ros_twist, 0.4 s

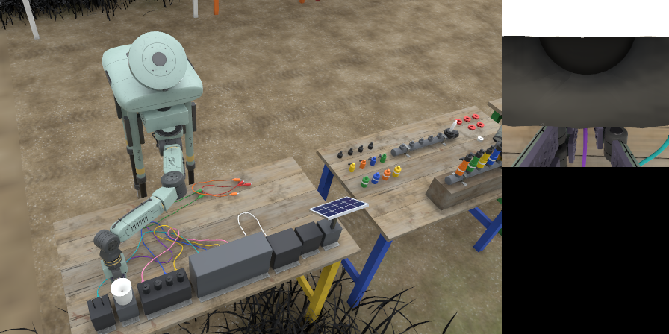R 810 -388 882, 22 1 -98, 2 -100 -1, 14. Base. Camera 1718 -378 2399, -62 35 -71, 42 90 7

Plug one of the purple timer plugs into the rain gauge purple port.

twist: {linear: {x: -0.009, y: 0.000, z: 0.001}, angular: {x: -0.01, y: 0.03, z: 0.00}}
gripper: {position: 0.000}
cmd_vel: {linear: {x: 0.000, y: 0.000}, angular: {z: 0.000}}
